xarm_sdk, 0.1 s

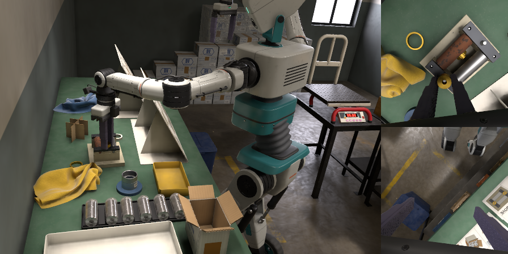R 420 -133 397, 0 0 -100, 0 100 0, 128. L 332 601 89, -1 0 -100, 41 -91 0, 27. Base. Camera -694 1315 769, 59 -68 -43, -72 -68 9
right.set_servo_cartesian([419.8, -132.9, 397.0, 179.9, 0.0, 179.9])
right.set_gripper_position(850)
left.set_servo_cartesian([332.1, 600.7, 89.3, -179.9, 0.7, 24.5])
left.set_gripper_position(183)
base.move(0.0, 0.0, 0.0)

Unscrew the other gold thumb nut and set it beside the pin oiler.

right.set_servo_cartesian([420.4, -132.8, 396.7, 180.0, 0.0, 179.9])
left.set_servo_cartesian([334.9, 602.5, 89.3, -179.7, 0.0, 53.5])
left.set_gripper_position(0)
base.move(-0.1, 0.0, 0.0)
